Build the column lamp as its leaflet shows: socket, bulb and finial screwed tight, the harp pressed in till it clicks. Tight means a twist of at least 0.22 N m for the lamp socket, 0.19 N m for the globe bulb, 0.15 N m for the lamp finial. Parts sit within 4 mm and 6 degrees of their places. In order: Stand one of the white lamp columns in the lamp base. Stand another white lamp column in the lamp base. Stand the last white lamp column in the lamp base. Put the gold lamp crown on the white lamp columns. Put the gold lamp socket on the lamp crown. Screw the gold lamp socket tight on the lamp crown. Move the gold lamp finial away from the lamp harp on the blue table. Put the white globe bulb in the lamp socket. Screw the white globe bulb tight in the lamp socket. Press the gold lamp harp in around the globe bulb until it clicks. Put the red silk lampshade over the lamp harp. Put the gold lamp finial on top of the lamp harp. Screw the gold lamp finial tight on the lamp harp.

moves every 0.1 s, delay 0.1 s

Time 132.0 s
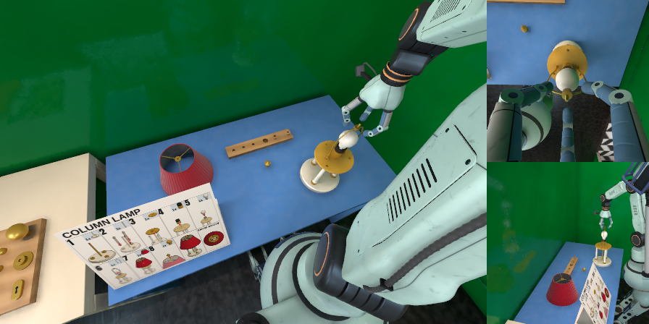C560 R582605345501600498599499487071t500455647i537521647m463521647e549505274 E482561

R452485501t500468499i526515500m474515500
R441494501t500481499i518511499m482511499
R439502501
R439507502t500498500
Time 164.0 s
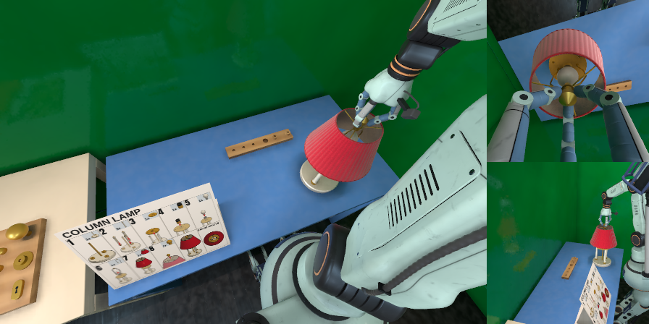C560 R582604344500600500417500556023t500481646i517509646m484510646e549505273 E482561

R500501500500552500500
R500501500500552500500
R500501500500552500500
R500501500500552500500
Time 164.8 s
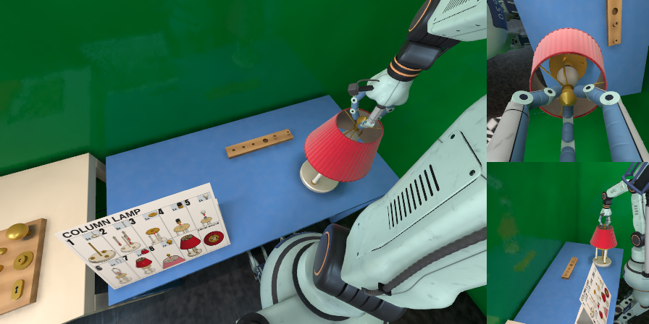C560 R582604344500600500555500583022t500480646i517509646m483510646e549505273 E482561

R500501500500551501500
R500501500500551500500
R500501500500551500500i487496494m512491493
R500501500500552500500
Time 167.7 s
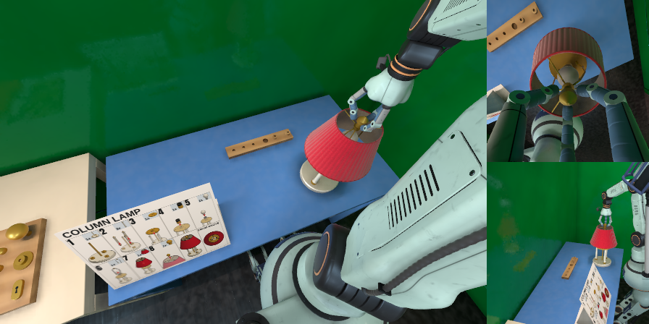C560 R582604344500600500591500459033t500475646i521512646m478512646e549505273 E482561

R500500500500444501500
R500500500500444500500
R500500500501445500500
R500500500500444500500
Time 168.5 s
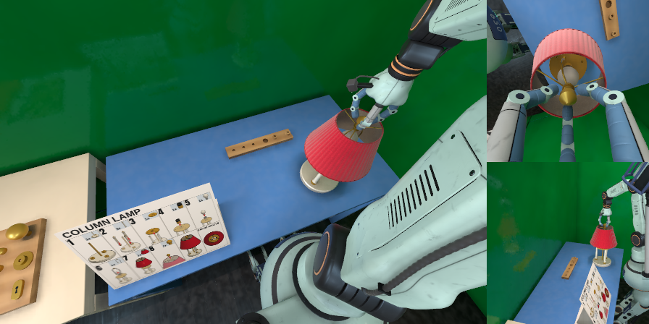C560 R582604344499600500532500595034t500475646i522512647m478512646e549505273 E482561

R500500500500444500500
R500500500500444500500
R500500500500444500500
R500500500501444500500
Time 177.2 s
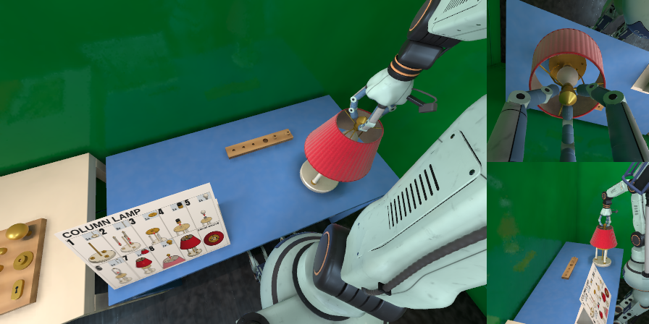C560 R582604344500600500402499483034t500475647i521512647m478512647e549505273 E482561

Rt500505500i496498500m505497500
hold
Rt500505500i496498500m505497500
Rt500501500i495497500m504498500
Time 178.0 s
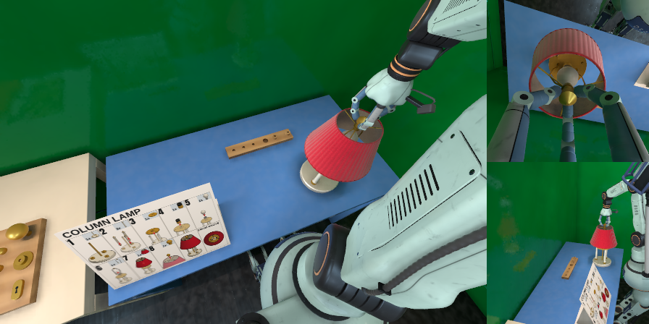C560 R582604344500600500400500507023t500480646i517509646m483510647e549505273 E482561

R500501500500553500500t500512494i484492491m515490491
R500501500500555500500t500514494i483491490m517489490
R500501500500554500500i482491490m518489490
R500501500500555500500t500514493
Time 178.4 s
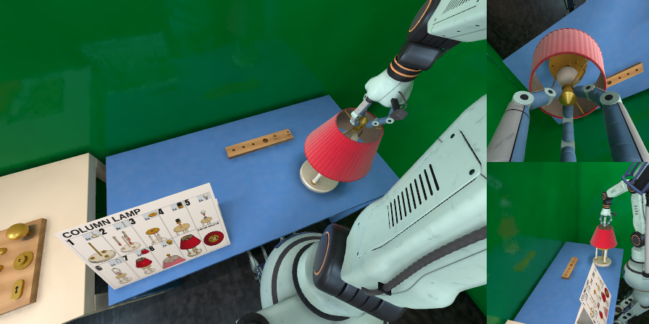C560 R582604344500600500436500577022t500481646i517509646m484509646e549505273 E482561

R500501500500555500500
R500501500500554500500
R500501500500554500500
R500501500500555500500
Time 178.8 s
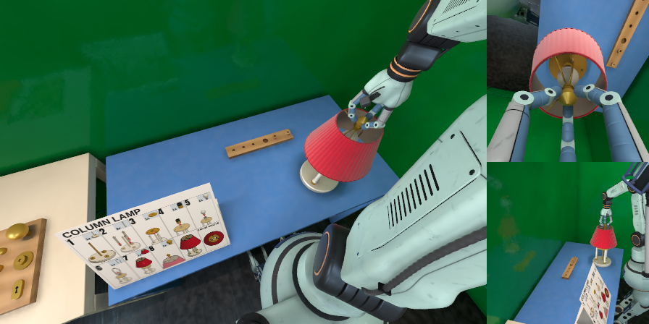C560 R582604344500600500512500599022t500481646i517509646m484510646e549505273 E482561

R500501500500552500500
R500501500500539501500
R500501500500527501500t500514494m517488490
R500501500500520500500
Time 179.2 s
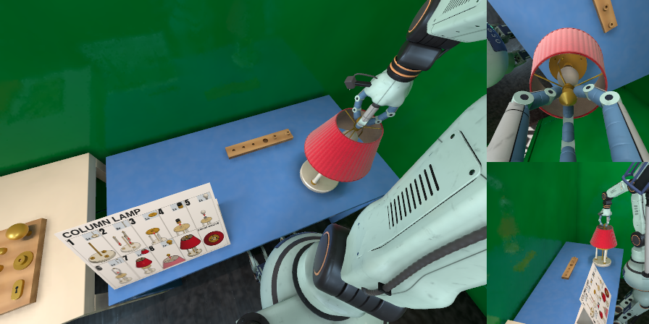C560 R582604344499600500571500571022t500481646i517509646m484511646e549505274 E482561

R500501500500518500500
R500501500500518500500i480493490m516486490
R500501501499519500500
R499501501499519500500
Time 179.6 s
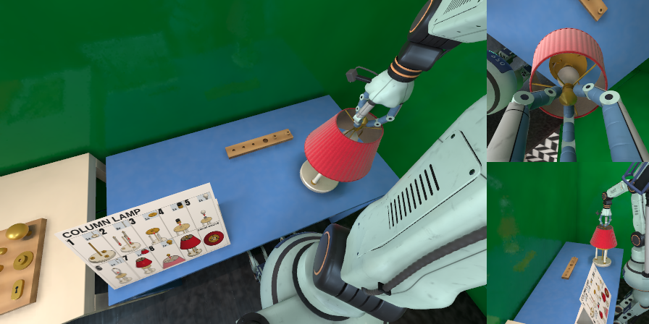C560 R582604344499600500588501548022t500481646i518508646m485511646e549505274 E482561

R500501500500518500500
R500501500500514500500i479494490m515484490
R500501500500509500500
R500501501500507500500i478496490m513483490
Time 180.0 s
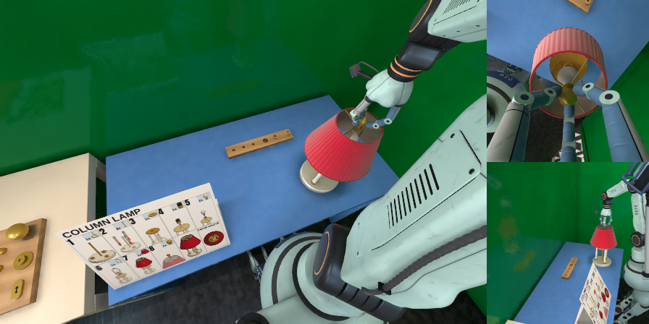C560 R582604344499600500596501527022t500481646i518507646m485511646e549505274 E482561

R500501501500506500500
R500501500500506500500
R500501500500506500500i478497490m513482490
R500501500500507500500
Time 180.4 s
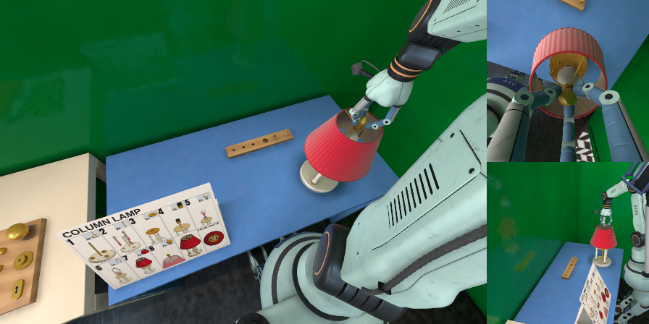C560 R582604344499600500598501518022t500481646i518507646m485511646e549505274 E482561

R500501500500507500500i477498489
R500501500500506500500m512481489
R500500500500499500500
hold
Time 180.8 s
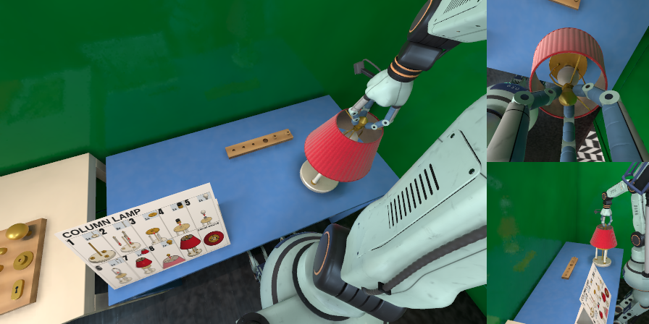C560 R582604344499600500599501510022t500481646i518507646m485511646e549505274 E482561

Rt501514493i477499489m512480489
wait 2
Rt501511495i482497492m512486492
Rt500504498i493500497m504494497
R500499500t500499500i501500500m499500500
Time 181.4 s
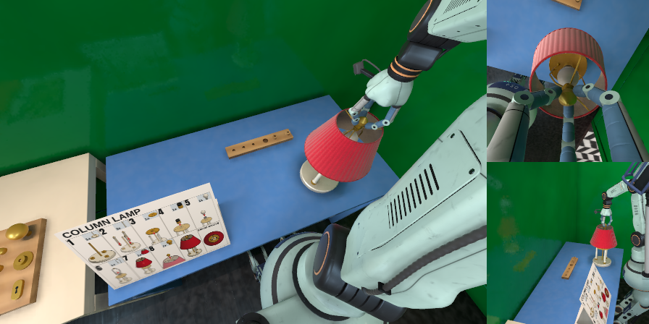C560 R582604344499600500599501514023t500480646i518508646m485511646e549505274 E482561

R500498500t500497500i502502500m497501500
Rt500495500i503503500m496502500
Rt500493500i505505500m493503500
Rt500495500m494502500
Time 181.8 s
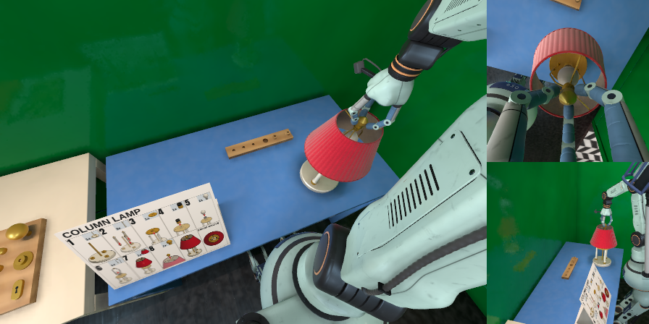C560 R582604344499600500599501513033t500475646i522510646m480513646e549505273 E482561

hold
R500498500t500494500i505504500m494503500
R500488500t500483500i515510500m485508500
R500476499t500472500i524515500m476514500
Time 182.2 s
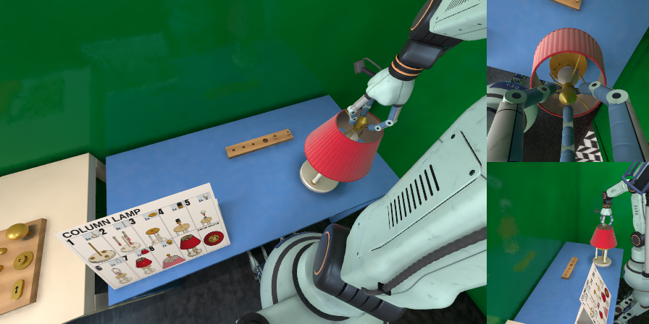C560 R582602344499600500599501513051t500466646i529516646m471517647e549505272 E482561

R498466496t500476500i521513500m478512500
R496461492t500486500
R492466483
R489475476m498501500
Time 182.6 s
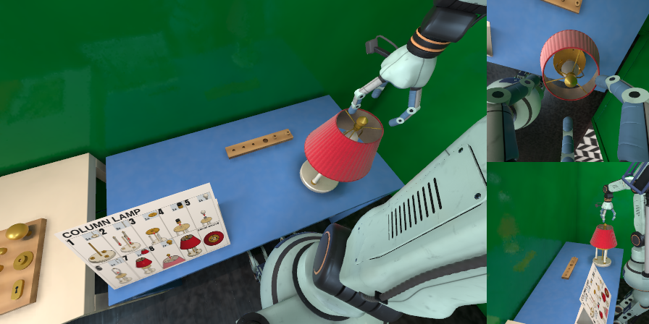C560 R580587340499600500599501513099t500442647i549528646m450529647e545504264 E482561

R490484477
R493489484
R497494492
hold
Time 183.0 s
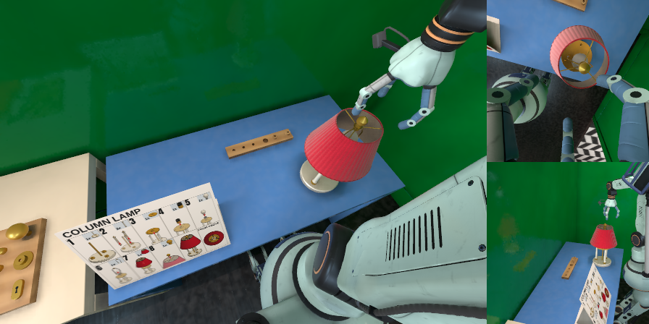C560 R578581333499600500599501513100t500442647i550529646m450529647e541503256 E482561

hold
hold
hold
hold
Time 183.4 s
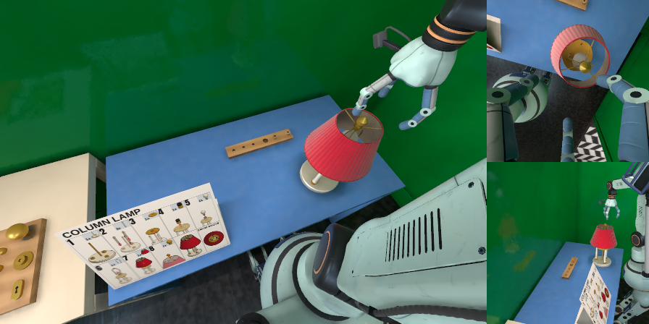C560 R578581333499600500599501513100t500442647i550529646m450529647e541503256 E482561

hold
hold
hold
hold
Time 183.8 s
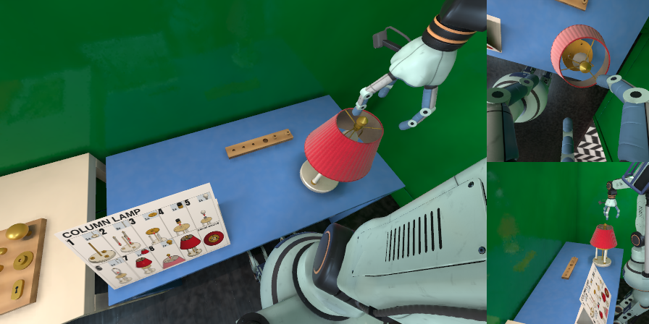C560 R578581333499600500599501513100t500442647i550529646m450529647e541503256 E482561

done
